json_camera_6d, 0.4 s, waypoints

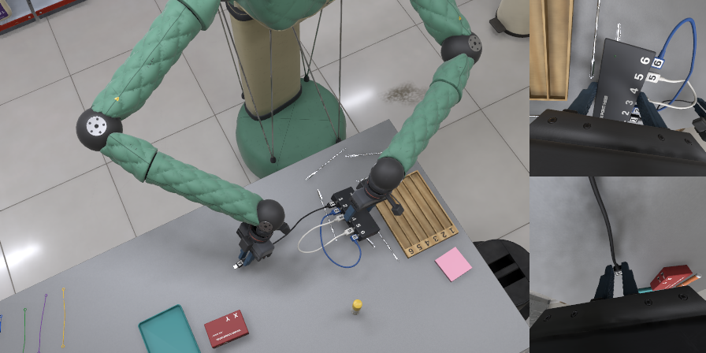R -58 242 1712, -33 65 68, 58 71 -40, 15. L 276 105 1720, -25 54 80, -83 30 -46, 70. Camera 1692, -6 -41 -91
{"right": {"position": [-0.058, 0.242, 1.712], "rotation": [0.749, -0.260, 0.610, 0.576, 0.711, -0.405], "gripper": 0.015}, "left": {"position": [0.276, 0.105, 1.720], "rotation": [0.492, 0.784, -0.378, -0.835, 0.302, -0.461], "gripper": 0.070}}

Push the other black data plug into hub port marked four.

{"right": {"position": [-0.036, 0.223, 1.680], "rotation": [0.860, -0.497, 0.119, 0.474, 0.689, -0.547], "gripper": 0.000}, "left": {"position": [0.257, 0.108, 1.708], "rotation": [0.476, 0.796, -0.373, -0.815, 0.240, -0.527], "gripper": 0.060}}
